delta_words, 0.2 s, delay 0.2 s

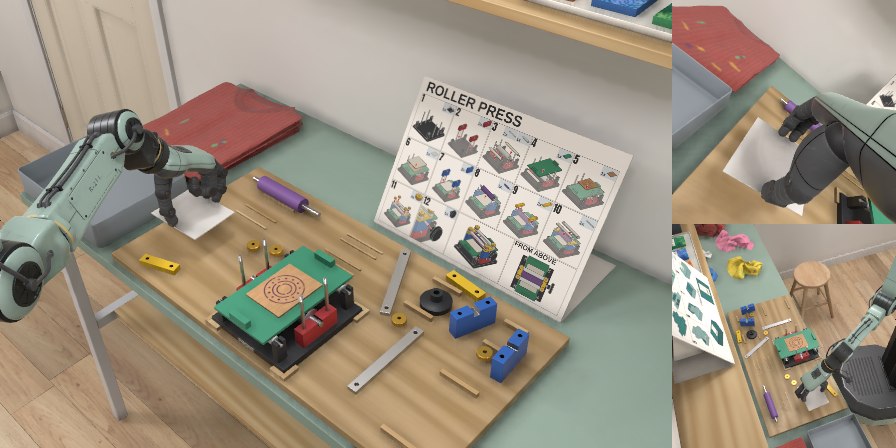R -308 867 1157, 1 100 2, 66 -2 75, 76, tips 19 8 148, 31 101 150, 8 105 150, -13 50 68. Base. Camera 965, -3 62 78, 100 4 0

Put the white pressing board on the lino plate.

R right 27 up 66 near 33 cw 13 close 15t501510500i500495500m500495500r500500500 B500500500
